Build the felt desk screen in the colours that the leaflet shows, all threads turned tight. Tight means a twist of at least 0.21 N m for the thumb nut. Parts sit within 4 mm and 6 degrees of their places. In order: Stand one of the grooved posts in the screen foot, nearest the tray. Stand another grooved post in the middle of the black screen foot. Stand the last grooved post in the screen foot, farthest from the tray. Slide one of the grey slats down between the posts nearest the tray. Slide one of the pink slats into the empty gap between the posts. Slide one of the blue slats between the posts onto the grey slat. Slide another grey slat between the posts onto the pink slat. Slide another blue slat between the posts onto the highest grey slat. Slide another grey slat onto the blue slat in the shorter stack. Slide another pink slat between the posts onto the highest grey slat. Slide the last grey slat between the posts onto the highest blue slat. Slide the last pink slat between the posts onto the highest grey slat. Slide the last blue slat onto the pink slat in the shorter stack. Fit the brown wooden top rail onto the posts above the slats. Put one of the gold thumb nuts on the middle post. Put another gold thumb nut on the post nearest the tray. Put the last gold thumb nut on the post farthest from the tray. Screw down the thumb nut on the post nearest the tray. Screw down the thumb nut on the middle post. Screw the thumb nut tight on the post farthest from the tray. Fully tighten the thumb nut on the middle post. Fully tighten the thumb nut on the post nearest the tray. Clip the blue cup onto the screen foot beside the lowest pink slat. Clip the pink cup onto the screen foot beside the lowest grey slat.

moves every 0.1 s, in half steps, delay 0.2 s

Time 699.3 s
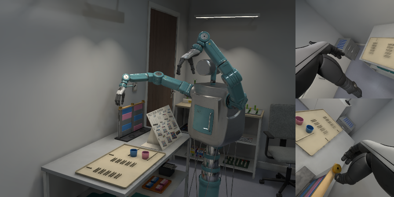C511 R449614775500600500461500408037t515522624i521573625m504574625e524563813 L558533634500600500584500554097t515512623i521394624m504394625e623538627

R501524499500470500500t500496501i500501501m500499501
R499518499500478500500m500499500
R500510500500488500500
Ri500501500
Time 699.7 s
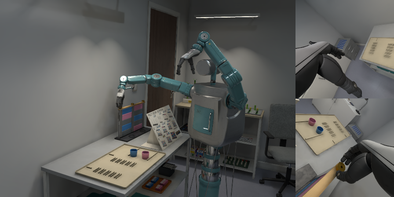C511 R449619775499600500480500402032t516524624i521571625m504572625e520568806 L558533634500600500584500554097t515512623i521394624m504394625e623538627

hold
hold
Rt500502500i500497500m500498500
Rt500507500i500491500m500492500
Rt500506500i500494500m500494500
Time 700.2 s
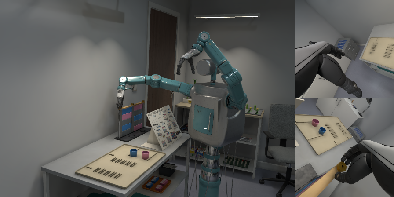C511 R449619775499600500482500402035t515522624i521572626m504572625e520568806 L558533634500600500584500554097t515512623i521394624m504394625e623538627

Rt500508499i500495499m500498500
Rt501516495i499490496m500497498
Rt502525491i499484494m500494497
R500500500500502500500t501517494i499488496m500496498
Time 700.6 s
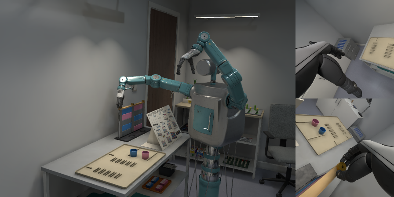C511 R449619775499600500482500402022t516529624i521566625m504567625e520568806 L558533634500600500584500554097t515512623i521394624m504394625e623538627

R500498500500518500500t501516495i499486496m500495499
R500498500500536500500t501517495m500494499
R500498500500546500500t502519493i499485495m500494498
R500500500500546500500t504523492i499483494m501493497
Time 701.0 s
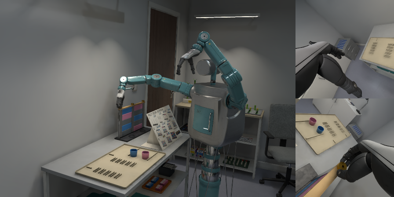C511 R449619775500600500470500405019t514531623i521565625m504566625e523566811 L558533634500600500584500554097t515512623i521394624m504394625e623538627

R497500500500530500500t506525490i499482493m501492496
R497498500499514501500t508527489i498481493
Rt509527489m500491497
Rt510527489i498483494
